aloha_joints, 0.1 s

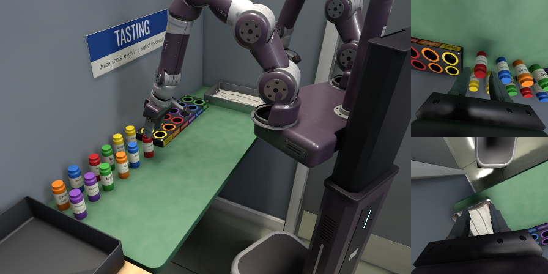R joints -5 31 -7 137 0 19 -5, 361 -163 150, 0 0 -100, -17 98 0, 44. L joints 34 30 16 119 -41 -6 32, 399 399 115, 31 13 -94, -42 91 -1, 45. Torso joints 750. Base. Camera -466 854 706, 66 -52 -54, -61 -79 2
[0.591, 0.521, 0.272, 2.079, -0.710, -0.097, 0.561, 0.48, -0.085, 0.548, -0.121, 2.387, 0.002, 0.324, -0.093, 0.47, 0.750, 0.000, 0.000, 0.000]

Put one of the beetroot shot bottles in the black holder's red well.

[0.593, 0.527, 0.297, 2.052, -0.693, -0.100, 0.543, 0.48, -0.085, 0.549, -0.121, 2.386, 0.002, 0.325, -0.092, 0.47, 0.750, 0.000, 0.000, 0.000]
